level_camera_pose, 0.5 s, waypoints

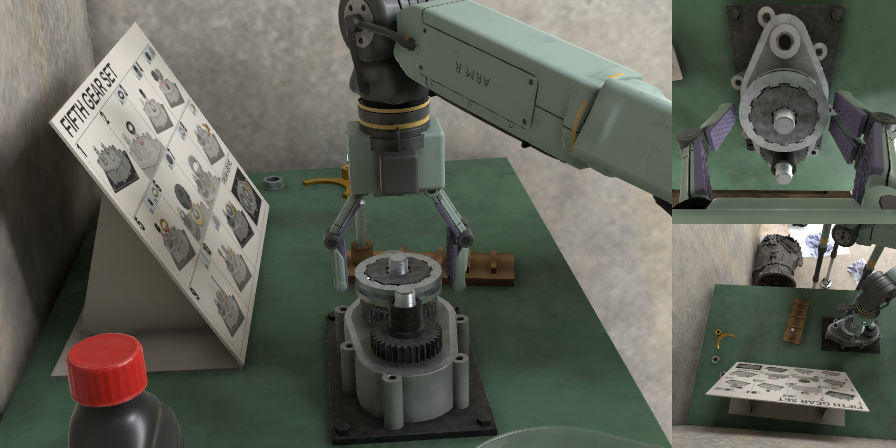R 36 429 881, 0 100 0, 100 0 4, 95. Base. Camera 527, -2 39 92, 100 5 0
R509607470500600500600500504095 B500500500

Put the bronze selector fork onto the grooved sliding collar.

R509590471500600500600500504095
